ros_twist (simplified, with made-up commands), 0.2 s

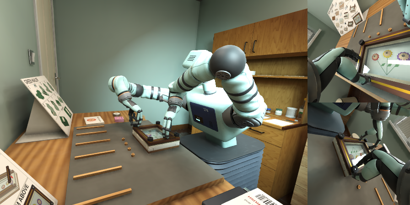R 531 -42 898, 0 0 -100, -53 85 0, 10, tips 9 24 104, 13 56 105, 6 38 52. L 431 88 893, 1 1 -100, -68 -73 -1, 60, tips 13 -3 104, 20 -75 105, 6 -76 105. Base. Camera 749 594 1131, -43 -88 -19, -90 43 5

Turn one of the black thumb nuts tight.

right_twist: {linear: {x: 0.000, y: 0.000, z: 0.000}, angular: {x: 0.00, y: 0.00, z: 0.00}}
right_gripper: {position: 0.025}
right_thumb: {thumb_x: 0.013, thumb_y: -0.048, thumb_z: 0.000}
right_index: {index_x: 0.001, index_y: 0.049, index_z: 0.000}
right_middle: {middle_x: 0.000, middle_y: -0.005, middle_z: 0.025}
left_twist: {linear: {x: 0.000, y: 0.000, z: 0.000}, angular: {x: 0.00, y: 0.00, z: 0.00}}
left_gripper: {position: 0.063}
left_thumb: {thumb_x: 0.000, thumb_y: 0.000, thumb_z: 0.000}
left_index: {index_x: 0.000, index_y: 0.000, index_z: 0.000}
left_middle: {middle_x: 0.000, middle_y: 0.000, middle_z: 0.000}
cmd_vel: {linear: {x: 0.000, y: 0.000}, angular: {z: 0.00}}
